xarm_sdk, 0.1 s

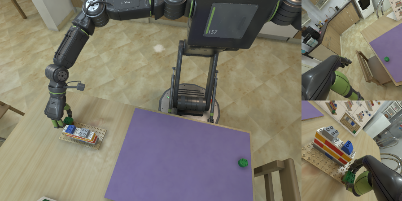R 457 -649 46, 0 -2 -100, 99 -14 0, 28, tips 15 26 124, 24 69 126, 6 69 125, -10 43 56, -22 42 51. L 445 285 305, 0 0 -100, -100 0 0, 96, tips 15 12 123, 21 -106 124, 4 -106 125, -13 -107 122, -28 -104 102. Base. Camera 746 -232 738, -53 -7 -85, -11 99 -1
right.set_servo_cartesian([456.6, -649.1, 45.8, 179.8, 1.1, 81.8])
right.set_gripper_position(249)
right.move_thumb(15.2, 26.1, 124.0)
right.move_index(23.8, 69.4, 125.7)
right.move_middle(6.4, 69.1, 124.6)
right.move_ring(-10.5, 43.2, 55.6)
right.move_little(-21.9, 41.7, 50.7)
left.set_servo_cartesian([445.3, 285.0, 304.7, 179.9, -0.2, -90.0])
left.set_gripper_position(850)
left.move_thumb(15.0, 12.0, 123.1)
left.move_index(21.1, -105.7, 124.2)
left.move_middle(4.0, -106.2, 125.3)
left.move_ring(-12.6, -106.9, 121.5)
left.move_little(-28.1, -104.4, 102.2)
base.move(0.0, 0.0, 0.0)

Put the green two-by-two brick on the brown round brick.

right.set_servo_cartesian([456.0, -649.0, 45.2, 179.7, 1.0, 81.7])
right.set_gripper_position(320)
right.move_thumb(15.2, 20.7, 123.9)
right.move_index(23.8, 74.4, 125.0)
right.move_middle(6.4, 74.1, 124.6)
right.move_ring(-10.6, 42.8, 56.4)
right.move_little(-21.4, 41.7, 50.7)
left.set_servo_cartesian([446.0, 284.2, 304.9, 179.9, -0.2, -90.0])
